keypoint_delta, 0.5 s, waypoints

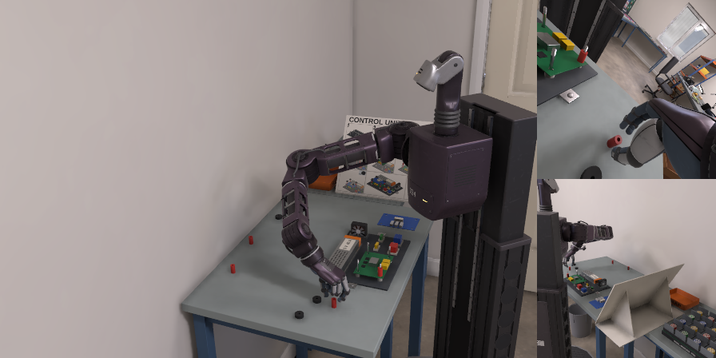R 126 952 1334, 0 100 0, 91 0 -43, 28, tips 13 19 105, 20 59 105, 5 59 105, -8 33 56, -18 33 50. Base. Camera 992, -2 41 91, 100 5 0

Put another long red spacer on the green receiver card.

R500516501504499497496499501t500503500i500497500m500497500r500500500l500500500 B500500500
